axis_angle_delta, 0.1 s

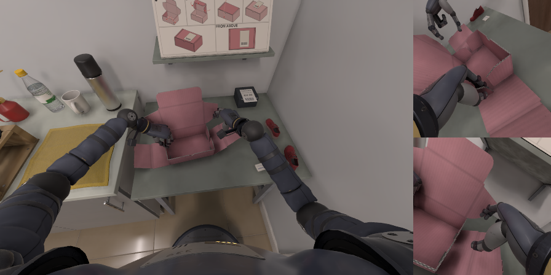R 584 -85 133, 32 26 -91, 89 23 39, 68, tips 15 5 125, 24 88 126, 6 88 125, -10 40 66, -22 39 59. L 545 172 40, 1 -1 -100, -10 100 -1, 0, tips 13 -38 124, 24 -49 125, 6 -51 124, -10 -43 55, -22 -42 51. Base. Head -3 54. Camera 119 -4 672, 59 -3 -81, -5 -100 0

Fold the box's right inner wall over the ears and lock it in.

right position: -3.4 -2.9 0.9; rotation: 0.25 0.97 -0.07 7.7; gripper: 6.8; thumb: 0.0 0.1 0.0; middle: 0.0 0.0 0.0; ring: 0.0 0.0 -0.1; little: 0.0 -0.1 0.0
left position: -0.1 0.3 -1.5; rotation: 0.25 0.97 0.03 1.9; thumb: 0.4 -1.9 -0.7; index: -0.3 0.9 -0.4; middle: -0.1 0.6 -0.3; ring: 0.0 0.1 0.1; little: 0.1 0.0 0.0
base: 0.0 0.0 0.0
head: -0.1 0.0
